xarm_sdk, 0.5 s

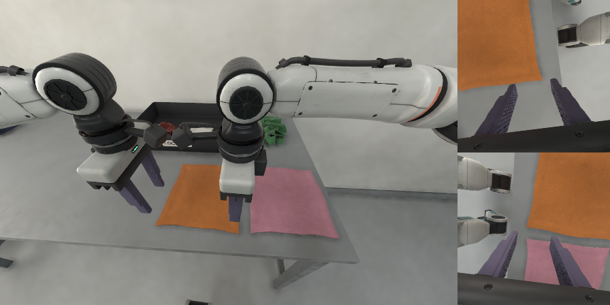R 334 10 147, 0 1 -100, 100 0 0, 58. L 334 214 148, 1 0 -100, -100 1 -1, 60. Base. Head 6 43. Camera 151 8 475, 73 7 -68, 10 -100 0
right.set_servo_cartesian([333.7, 10.4, 147.4, 179.7, -0.3, 90.2])
right.set_gripper_position(386)
left.set_servo_cartesian([333.5, 213.6, 148.2, -179.4, 0.0, -90.3])
left.set_gripper_position(398)
base.move(0.0, 0.0, 0.0)
head.move(5.7, 42.9)

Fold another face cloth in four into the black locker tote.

right.set_servo_cartesian([335.1, 10.3, 146.7, 179.9, -0.3, 90.2])
left.set_servo_cartesian([334.9, 213.6, 147.5, -179.6, 0.0, -90.3])
base.move(110.1, 0.0, 0.0)
head.move(5.8, 42.9)
